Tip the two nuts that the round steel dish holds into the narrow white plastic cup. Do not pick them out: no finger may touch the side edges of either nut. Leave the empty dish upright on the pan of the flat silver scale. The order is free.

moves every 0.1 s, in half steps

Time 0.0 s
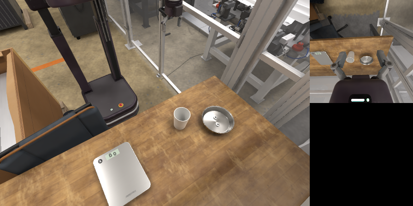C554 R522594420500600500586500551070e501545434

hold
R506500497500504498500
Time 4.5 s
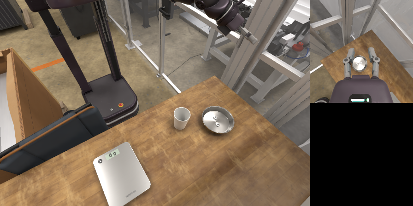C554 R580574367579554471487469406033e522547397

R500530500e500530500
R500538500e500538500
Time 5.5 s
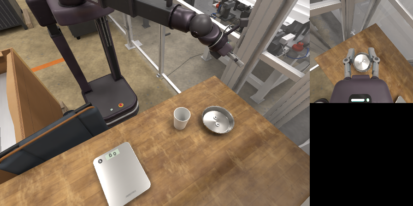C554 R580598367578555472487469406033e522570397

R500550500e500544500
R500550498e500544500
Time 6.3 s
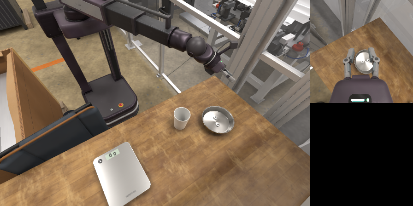C554 R580618367579555472487469406033e522590397

R500550500e500544500
R500550500e500544500
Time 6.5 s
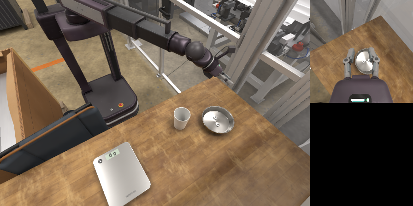C554 R580623367579555472487469406033e522595397

R500550500e500544500
R500552500e502544500
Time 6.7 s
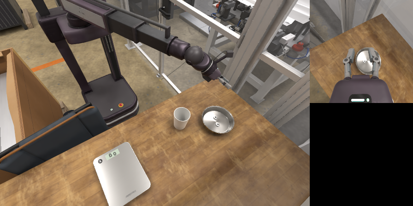C554 R580628367578555472487469406033e522600397

R500550500e500544500
R500552500e500544500
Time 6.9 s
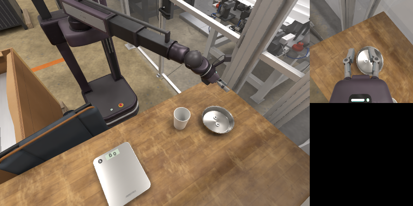C554 R580633367578555472487469406033e522605397

R500552500e500544500
R500550500e500544500
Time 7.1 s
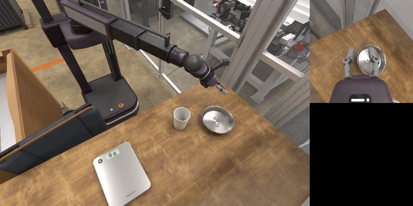C554 R580638367578555472487469406033e522610397

R500550500e500544500
R500552500e500544500
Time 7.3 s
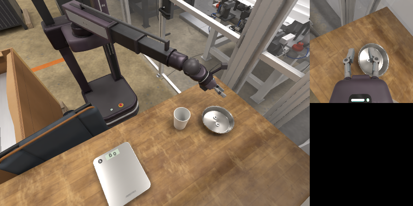C554 R580643367578555472487469406033e522615397

R500550500e500544500
R500548500e500544500
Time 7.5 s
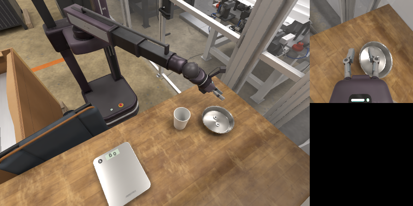C554 R580648367578555472487469406033e522620397

R500544500e498544500
R500538500e496544501
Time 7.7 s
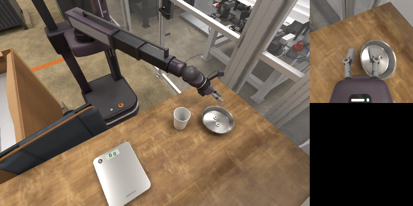C554 R580652367579554471487469406033e522625397

R500528500e498532500
R498518500e498520500
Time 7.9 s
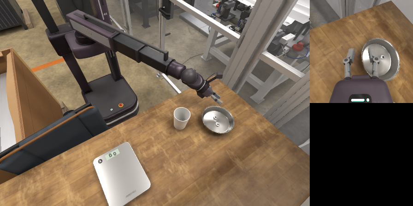C554 R580655367579554471487469406033e522629397

R498510500e500510500
R500504500
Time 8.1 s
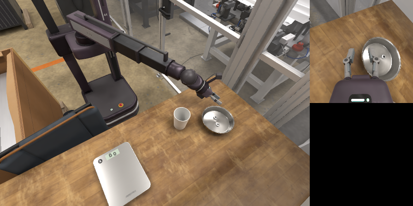C554 R580656367579554471487469406033e522630397

hold
hold
hold
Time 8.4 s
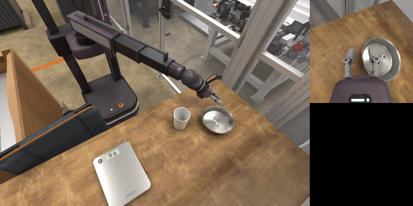C554 R580656367579554471487469406033e522630397

R500506498501502504500
R499512494502504510500
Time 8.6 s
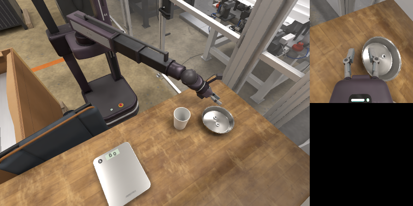C554 R580657367578555471487469406033e522630397

R499520492502504514500
R498524490503506520500
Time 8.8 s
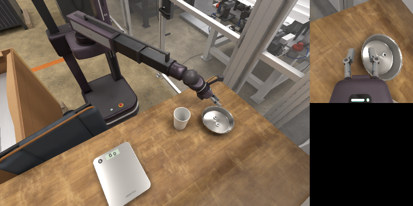C554 R580659366574560470487469406033e524630397

R496528490502508524500
R496530490502508524500
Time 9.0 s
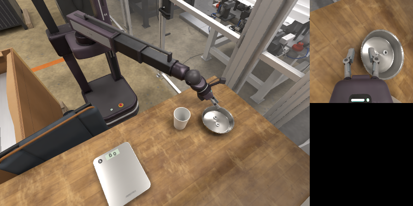C554 R579662365567567468487469406033e526629396

R499528492504506522500
R499522492503506520500
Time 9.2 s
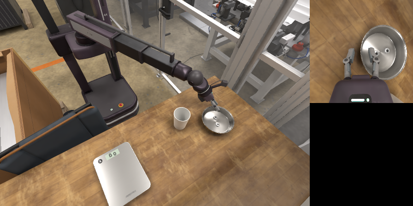C554 R579665364561572468487469406033e529630395

R499516494503506516500
R500510498502504510500
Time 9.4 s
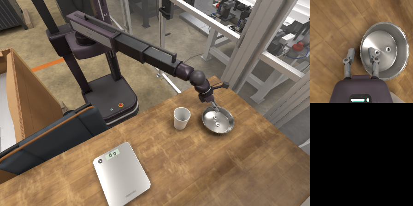C554 R579667363557575467486469406033e531630395

hold
R498502500500500502500
